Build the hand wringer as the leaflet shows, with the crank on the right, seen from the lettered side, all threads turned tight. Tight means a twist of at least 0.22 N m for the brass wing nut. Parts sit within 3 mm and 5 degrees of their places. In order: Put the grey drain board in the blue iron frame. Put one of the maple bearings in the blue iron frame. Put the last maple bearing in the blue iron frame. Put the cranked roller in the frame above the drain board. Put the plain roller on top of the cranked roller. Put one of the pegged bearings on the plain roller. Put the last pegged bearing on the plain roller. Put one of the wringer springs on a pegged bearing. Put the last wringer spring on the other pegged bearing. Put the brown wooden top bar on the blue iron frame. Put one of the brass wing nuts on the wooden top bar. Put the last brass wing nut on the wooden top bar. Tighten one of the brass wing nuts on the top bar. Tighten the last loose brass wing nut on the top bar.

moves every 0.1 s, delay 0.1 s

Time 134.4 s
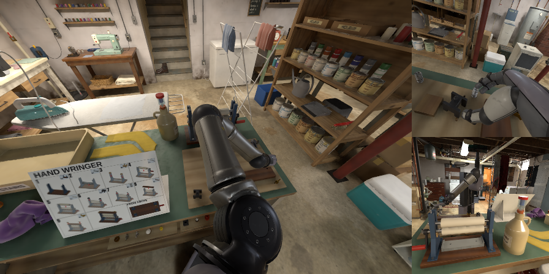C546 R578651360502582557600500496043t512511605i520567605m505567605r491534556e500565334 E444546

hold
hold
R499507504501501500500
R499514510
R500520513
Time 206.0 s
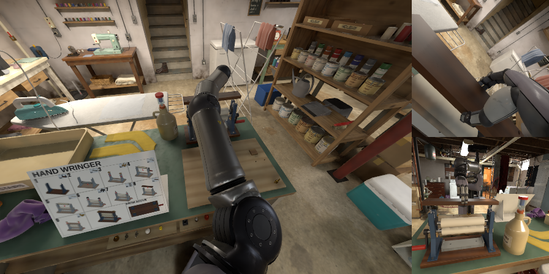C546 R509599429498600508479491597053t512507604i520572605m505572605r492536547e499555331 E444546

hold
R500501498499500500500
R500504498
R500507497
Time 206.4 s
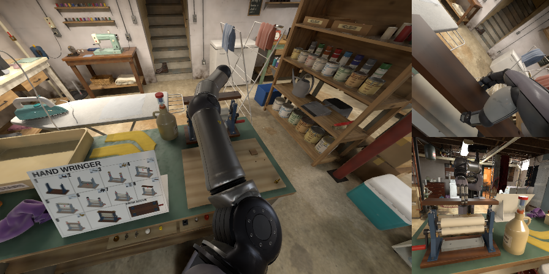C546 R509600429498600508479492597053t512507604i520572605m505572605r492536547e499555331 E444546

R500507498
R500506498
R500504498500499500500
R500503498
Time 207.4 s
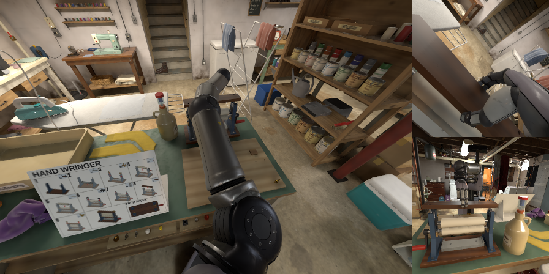C546 R509603429498600507478493597053t512507604i520572605m505572605r492536547e499556331 E444546

R500509498
R500510498
R500510498
R500509498500500500500
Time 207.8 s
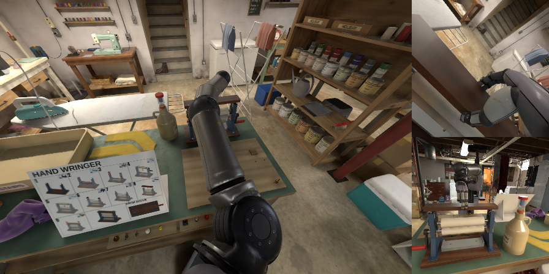C546 R509606429498600507478493597053t512507604i520572605m505572605r492536547e499557331 E444546

hold
R500503498t501519498i500490500m500491499
Rt500506500i500497500m500497500
Rt500499500i500501500m500501500
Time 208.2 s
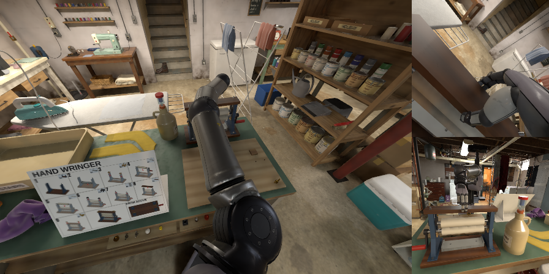C546 R509609429498600507478493597053t512507605i520572605m505572605r492536547e499558331 E444546

Rt500498500i500502500m500502500
Rt500497500i500503500m500503500
Rt500496500i500504500m500504500
Rt500492500i500507500m500507500r500499504
Rt500494500i500505500m500505500r500498505
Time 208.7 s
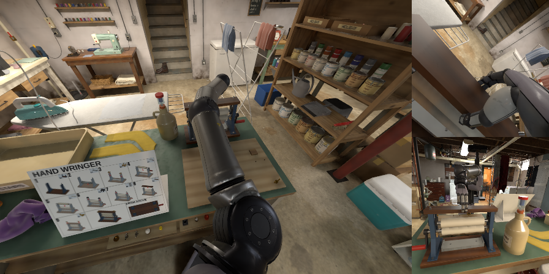C546 R509609429498600507478493597060t512503605i520576605m505576605r492536547e499559332 E444546

Rt500497500r500498507
hold
Rr500500504
hold
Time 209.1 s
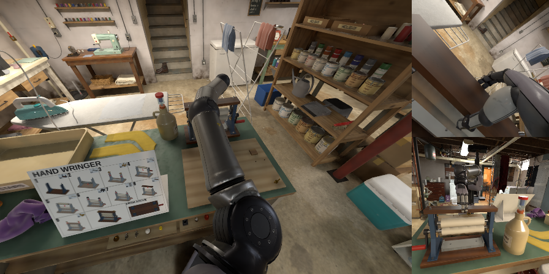C546 R509609429498600507478493597070t512498605i520580605m505580605r492534553e499559332 E444546

hold
R501491498
R501483497
R501472497
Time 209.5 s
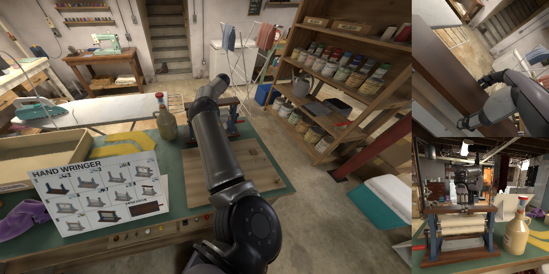C546 R509608429498600507478493597070t512498605i520580605m505580605r492534555e499558332 E444546

R501465496500501501500t500504500i500496500m500496500
R502465498501503503500t500512500i500488500m500488500
R503470500503505505500i500488500m500488500
R505478502504507507500t500511500i500488500m500488500
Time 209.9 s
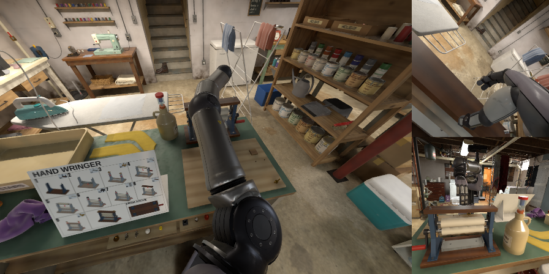C546 R509598428497600507480492598057t512504605i520573605m505574605r492534555e499555331 E444546

R506485503505509509500t500510500i500490500m500489500
R508490504506510510500t500509500i500495500m500495500
R509493504506511510500t500503500i500495500m500495500
R512495504507513511500t500503500m500498500
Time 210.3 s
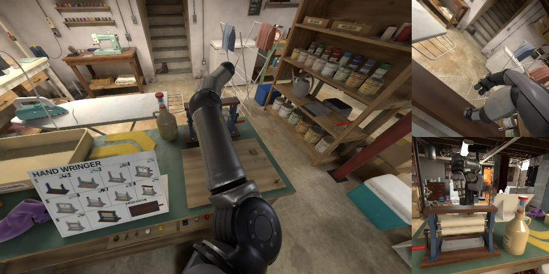C546 R511593430488598513490485598034t512516605i520563605m505563605r492534555e500552330 E444546

R515496504507515512500t501502499m500497499
R519498503507518513500t501512498i499494499m500494498r500500498
R522499502508519513500t500501500i500500499m499500500r500499500
R525500501508520512500i500501500m500501501r500500501
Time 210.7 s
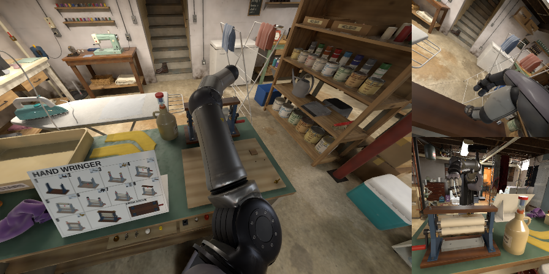C546 R515593432479595523509478597024t513521604i520558605m505558604r492534555e500550329 E444546

R527500499508521512500m500503501r500500501
R529502497507522511500
R531504495506523511500
R533505492506523510500
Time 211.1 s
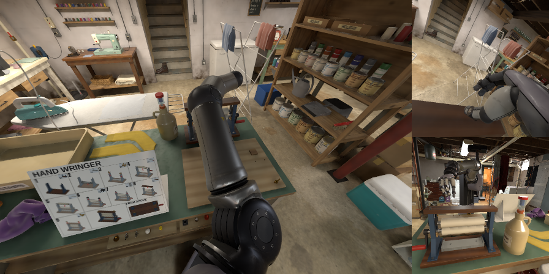C546 R524593433473589536534473590030t512518605i520561605m505560605r492534555e499548328 E444546

R535507490505523510500
R536508487505524509500
R536509485504524509500
R536510482504524508500
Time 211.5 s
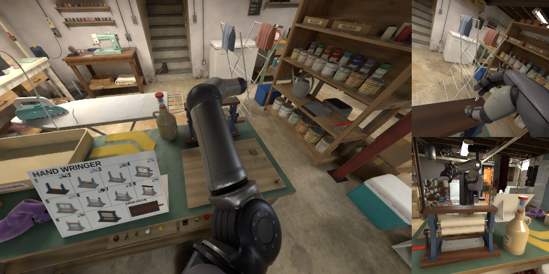C546 R535595430474584548558474577030t512518605i520561605m505561605r492534555e499546328 E444546

R536511479503524507500
R537512476503524507500
R537513474503525507500e502494498
R537515471502525506500e502495498
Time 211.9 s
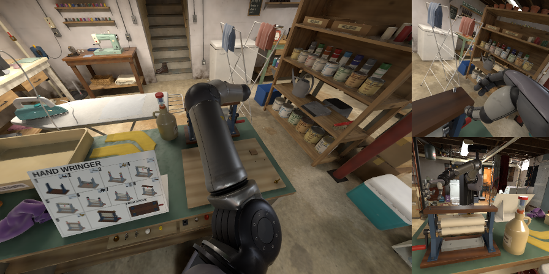C546 R547599425481580557578477558030t512518605i520561605m505561605r492534555e498546327 E444546

R536516468501525506500
R535517465501525506500
R534517463501525505500
R533517461500525505500
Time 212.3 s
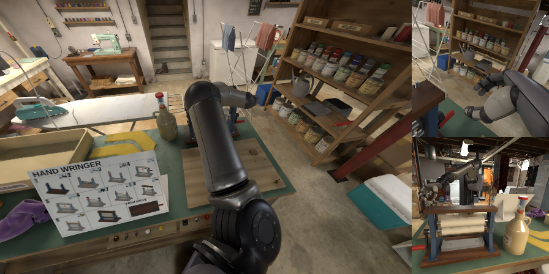C546 R558604416492578562592482535030t512518605i520561605m505561605r492534555e498544326 E444546

R532518459500525505500
R530519456500526505500
R528519454499526505500
R526519452499525504500
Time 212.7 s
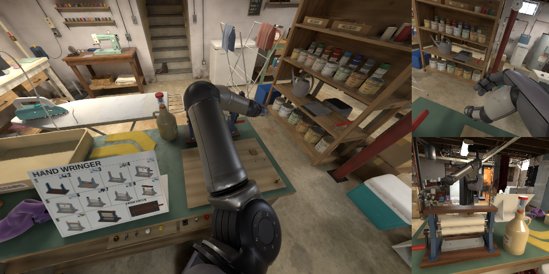C546 R569610403505578563599487508030t512518605i520561605m505561605r492534555e498544326 E444546

R524520450499525505500
R522521448498525504500e500502501
R520521447498526504500e500503502
R517521446498526504500
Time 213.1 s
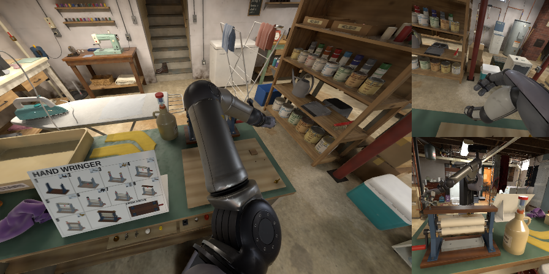C546 R577616388517579559598492481030t512518605i520561605m505561605r492534555e498544326 E444546

R515521445498526504500
R513522444498525504500
R511522443498525504500
R508523442498525504500e501508504
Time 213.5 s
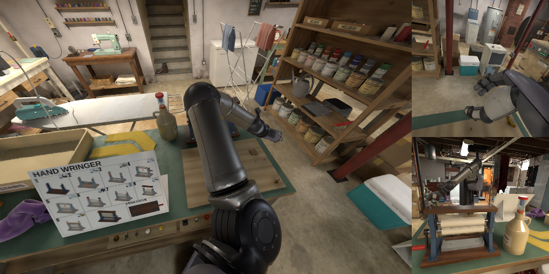C546 R583623371529581551589496455030t512518605i520561605m505561605r492534555e497545326 E444546

R506524441498526504500e501509505
R503526441498526504500e501513506
R501528442498525504500e503514507
R499531444498524504500e505517508
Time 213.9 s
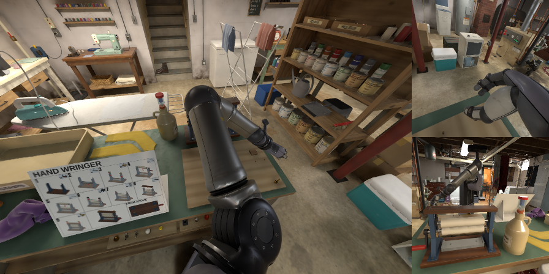C546 R585631352538583540574498432030t512518605i520561605m505561605r492534555e498547328 E444546

R497534447498523504500e507522510
R497537454498521503500
R497539463499517503500
R499538474499513502500e509531511
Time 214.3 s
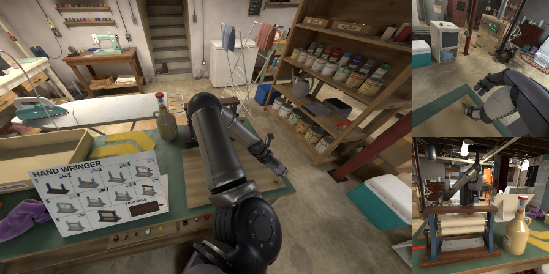C546 R585643336543586528555499417030t512518605i520561605m505561605r492534555e499554331 E444546

R500533483
R500522490
R500512495500502501500
hold
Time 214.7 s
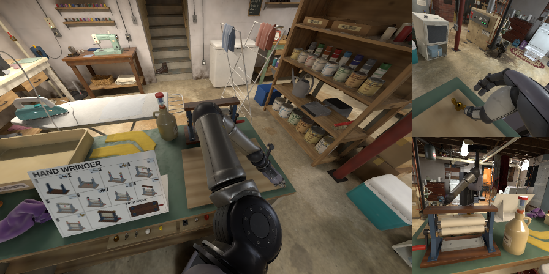C546 R585653330544586524548499412030t512518605i520561605m505561605r492534555e501562333 E444546

hold
R499500499500500500500
R499499500
hold
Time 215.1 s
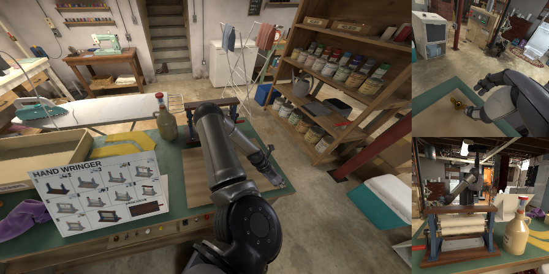C546 R585653330544587523547500412030t512518605i520561605m505561605r492534555e502563334 E444546

Rt500497500i499504501m500497498
R500499499t500489501i498513502m499486489
Rt501479501i496520501m499478474
Rt501478499i496523498m500479466
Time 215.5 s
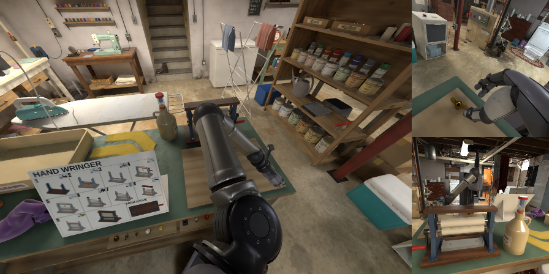C546 R585653330544587523547500412036t512512605i519569607m505552599r492534555e501563334 E444546

Rt500481497i495516496m501489471
hold
Rm500499493
Ri499503499m500500496
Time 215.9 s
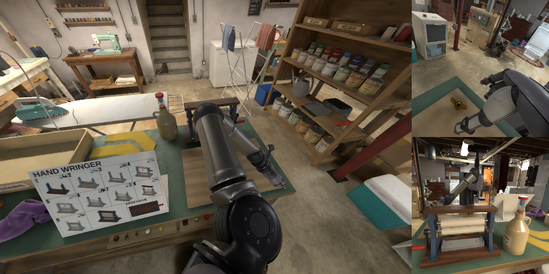C546 R585653330544587523547500412057t513491603i513586605m505536566r492534555e501563334 E444546

Rt500499500
hold
hold
R501502500t500514501i500491501
R502505501t500517501i500488501
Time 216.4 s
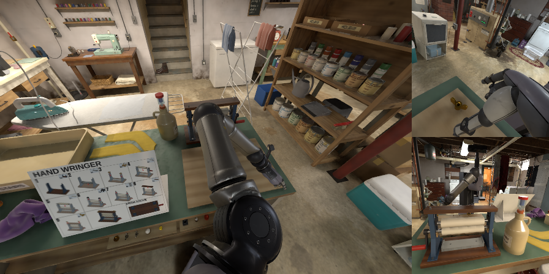C546 R585653330544587523547500412061t512489603i513589604m505536563r492534555e501563334 E444546

R503508502i500489501
R503509503t500513500i500488500
R504509503t500514500i500487500
R504509503i500488500
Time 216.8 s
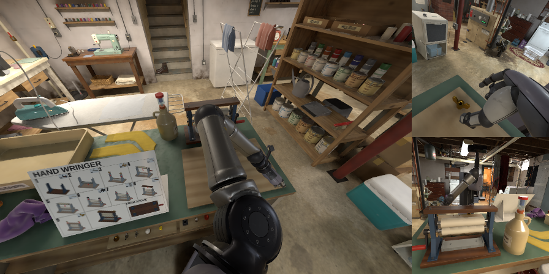C546 R586656331544587523547500412037t512506604i513575605m505536563r492534555e502565334 E444546

R504509502500499500500t500504500
R504510502t500501500i500495500
R504509502t500501500i500496500
R504509502t501500500i500498500m500500499
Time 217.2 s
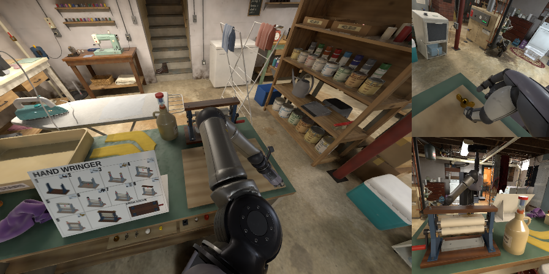C546 R587659332544587524548500412022t512516604i513563605m505536563r492534555e504568335 E444546

R504509502t500505499i500494499m500500498r500500499
R504509502t500501500i500498500m500500499r499500500e501513501
R504509502t500506499i500494499m500500499r500500499
R504509502t500501500i500499500m500500501r500500501
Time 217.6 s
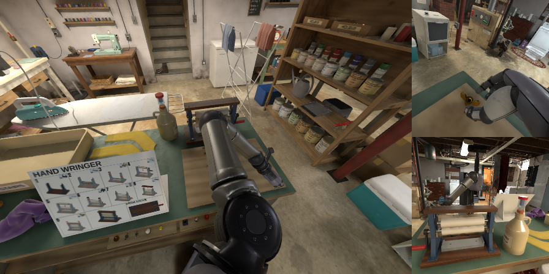C546 R589662333544587524548500412016t513519604i513559605m505536561r492534555e505572335 E444546

R503507502t500505499i500495499m500501500r500500499
Rt500502501i500497501m500500501r500500501
R501502500t500502501
Rt500502501i500497501m500500501
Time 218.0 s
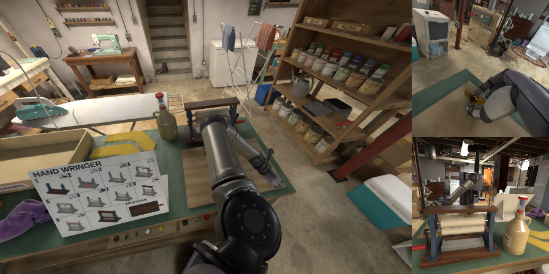C546 R590664334544587524548500412011t513522604i513555605m505537562r491534555e506575336 E444546

Rt500504500i500495500
Rt500505500i500494500
Rt500505500i501493500
Rt500502500i501496500
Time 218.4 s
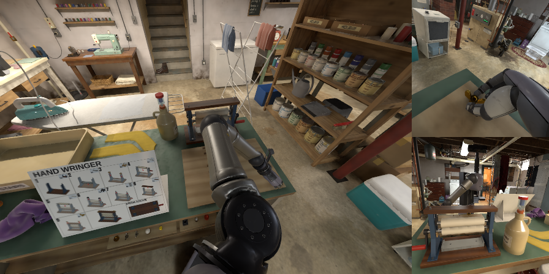C546 R590665334544587524548500412006t513525605i513551606m505537562r491534556e506575336 E444546

Rt500504499i501494498m500500499r500500499
Rt500509497i501490496m500500497r500500497
Rt501513495i502487494
Ri502488495m500500497
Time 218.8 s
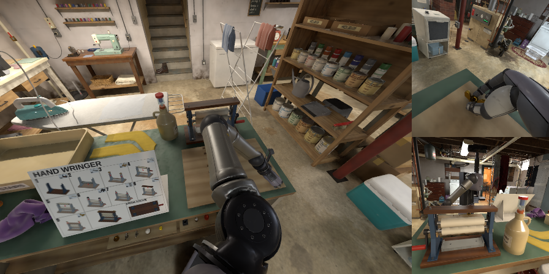C546 R590665334544587524548500412005t513525605i513549606m505537562r491534555e506575336 E444546

Rt501515496i502488496m500500497r500500498
Rt501514496r500500498
Rm500500497r500500498
Ri502486495r500500498
